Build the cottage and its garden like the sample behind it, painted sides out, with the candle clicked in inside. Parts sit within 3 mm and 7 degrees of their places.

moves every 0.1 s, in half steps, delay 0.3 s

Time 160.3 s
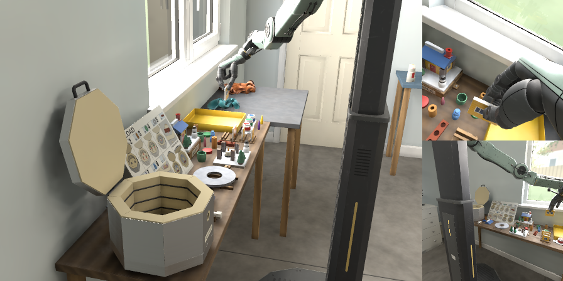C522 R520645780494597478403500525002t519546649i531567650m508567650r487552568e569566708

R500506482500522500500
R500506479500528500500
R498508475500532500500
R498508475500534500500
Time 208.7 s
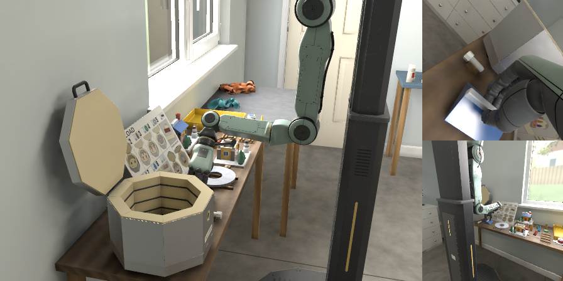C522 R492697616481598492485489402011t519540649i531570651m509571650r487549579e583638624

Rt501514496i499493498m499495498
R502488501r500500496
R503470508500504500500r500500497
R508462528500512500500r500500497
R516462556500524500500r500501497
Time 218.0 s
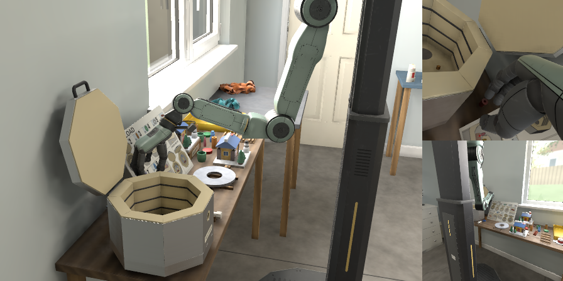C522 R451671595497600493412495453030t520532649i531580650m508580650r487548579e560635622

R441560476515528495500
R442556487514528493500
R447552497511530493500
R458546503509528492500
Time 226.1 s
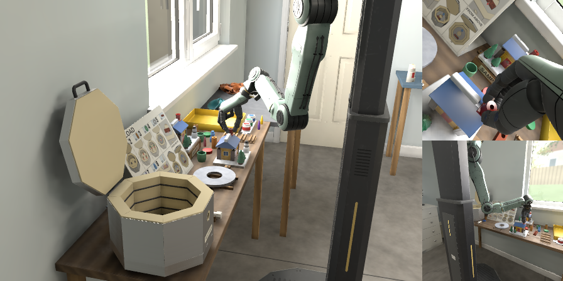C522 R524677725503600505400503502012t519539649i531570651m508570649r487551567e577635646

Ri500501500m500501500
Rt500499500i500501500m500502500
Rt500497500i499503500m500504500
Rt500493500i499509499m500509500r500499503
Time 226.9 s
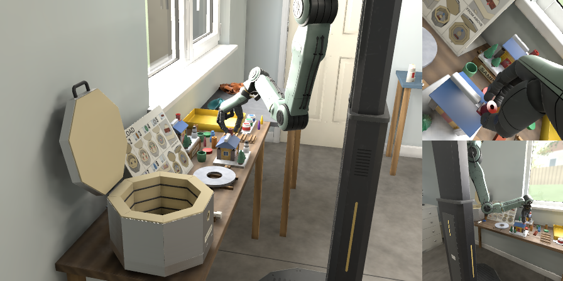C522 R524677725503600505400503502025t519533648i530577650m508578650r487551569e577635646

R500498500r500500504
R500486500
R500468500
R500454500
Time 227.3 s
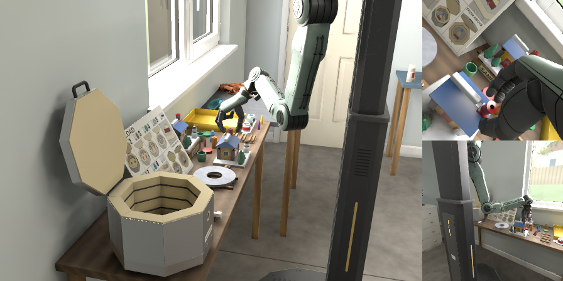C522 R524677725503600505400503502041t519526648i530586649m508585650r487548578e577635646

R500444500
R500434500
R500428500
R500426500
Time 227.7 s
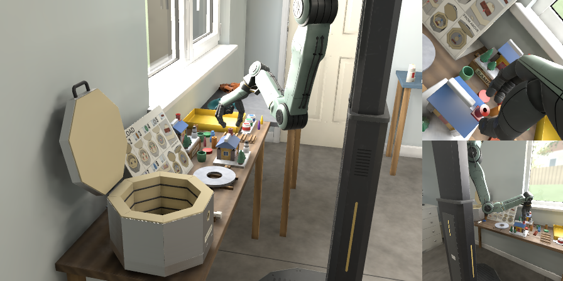C522 R524670725503600505400503502041t519526648i530586649m508585650r487548580e576635647

R500430500
R500448500
R500466500
R500484500
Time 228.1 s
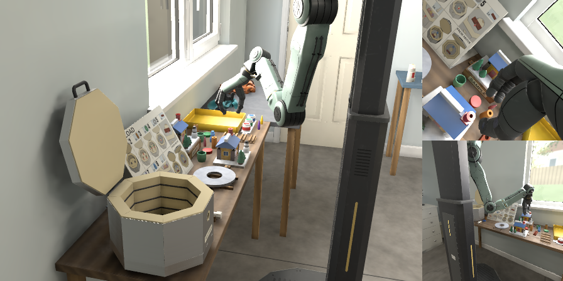C522 R524654725503600505400503502041t519526648i530586649m508585650r487548580e575634652

hold
hold
hold
hold
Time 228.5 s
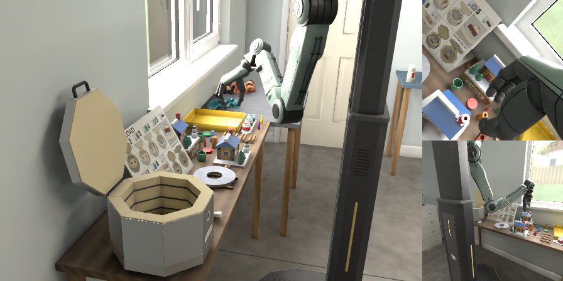C522 R524647725503600505400503502041t519526648i530586649m508585650r487548580e574632656

hold
hold
hold
hold
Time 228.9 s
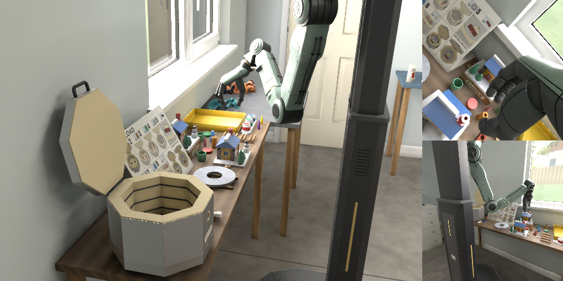C522 R524647725503600505400503502041t519526648i530586649m508585650r487548580e574632656

hold
hold
hold
hold
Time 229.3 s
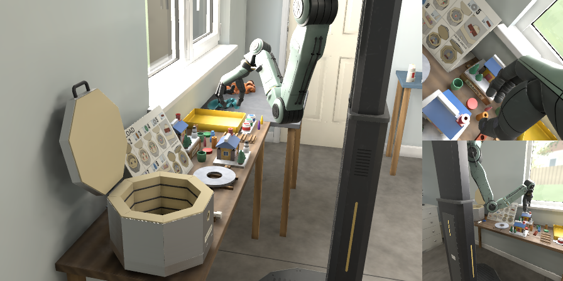C522 R524647725503600505400503502041t519526648i530586649m508585650r487548580e574632656

done
